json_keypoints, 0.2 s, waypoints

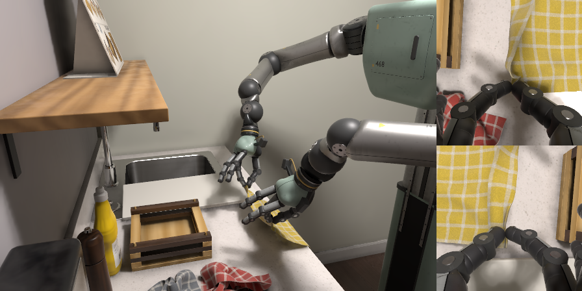R 534 -104 1021, 25 48 -84, 92 16 36, 0, tips 0 -14 146, 23 77 145, 0 3 147, -23 77 145. L 534 110 1020, 30 -42 -85, -94 2 -35, 0, tips 0 12 146, 23 -78 145, 0 -4 148, -23 -78 145. Base. Camera 839 753 1465, -23 -91 -33, -97 25 -1
{"right": {"points": [504.8, -161.0, 1122.6, 525.0, -105.5, 1017.7, 543.4, -102.2, 1024.8], "thumb": [0.0, -13.9, 145.8], "index": [23.0, 77.4, 144.9], "middle": [0.0, 3.0, 147.1], "ring": [-23.0, 77.1, 145.1]}, "left": {"points": [497.6, 161.0, 1122.4, 524.8, 110.6, 1016.5, 543.5, 110.2, 1023.4], "thumb": [0.0, 11.7, 145.8], "index": [23.0, -78.3, 145.0], "middle": [0.0, -4.3, 148.2], "ring": [-23.0, -78.3, 145.0]}, "base": [0.0, 0.0, 0.000]}

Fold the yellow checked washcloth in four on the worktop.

{"right": {"points": [523.8, -162.2, 1117.1, 546.2, -106.0, 1013.0, 564.4, -102.7, 1020.6], "thumb": [0.0, 2.8, 138.7], "index": [23.0, 77.5, 144.8], "middle": [0.0, -19.1, 134.8], "ring": [-23.0, 77.4, 144.9]}, "left": {"points": [516.6, 160.3, 1117.5, 546.1, 110.2, 1012.0, 564.7, 109.8, 1019.3], "thumb": [0.0, -3.3, 138.8], "index": [23.0, -78.1, 145.1], "middle": [0.0, 20.3, 134.7], "ring": [-23.0, -78.1, 145.1]}}
